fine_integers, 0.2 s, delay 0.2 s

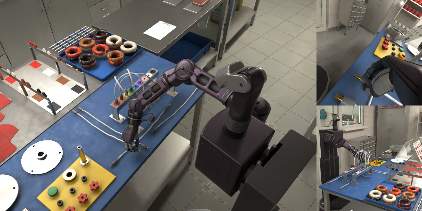R 434 79 36, -23 -4 -97, -18 98 0, 11, tips 12 28 104, 20 51 105, 6 52 105, -8 34 48, -18 34 43. Base. Camera -148 502 1077, 49 -48 -73, -70 -72 0
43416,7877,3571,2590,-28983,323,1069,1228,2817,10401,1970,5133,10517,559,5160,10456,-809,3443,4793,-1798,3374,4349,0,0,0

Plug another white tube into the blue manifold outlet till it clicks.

44546,7806,12789,3386,-31262,-434,0,1348,4358,9883,1847,4243,10218,519,4340,10125,-811,3461,4724,-1768,3374,4343,-3,5,2
